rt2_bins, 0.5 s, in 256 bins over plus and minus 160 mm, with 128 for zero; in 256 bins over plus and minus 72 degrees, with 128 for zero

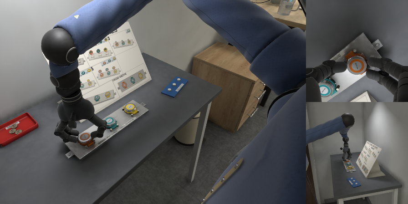R 629 78 915, -1 0 -100, 68 74 0, 42, tips 0 -33 159, 15 32 160, -15 32 160. Base. Camera 109 281 1511, 51 -56 -65, -74 -68 0

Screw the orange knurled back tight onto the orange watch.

0 128 128 129 128 127 221 184 128 128 128 128 128 128 128 128 128 128 128 128
